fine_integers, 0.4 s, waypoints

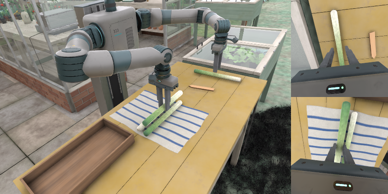R 538 -186 79, 0 0 -100, -100 1 0, 28. L 576 334 62, 0 0 -100, 7 -100 0, 48. Base. Camera 979 -770 636, -57 60 -56, 76 64 -9
53822,-18608,7941,22092,-22325,-50,2754,57568,33408,6216,31381,1109,-70,4753,0,0,0

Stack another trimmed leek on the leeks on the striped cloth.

53824,-18563,5454,22112,-22276,8,2465,57413,33579,2966,31397,1108,49,4753,-13,13,-5
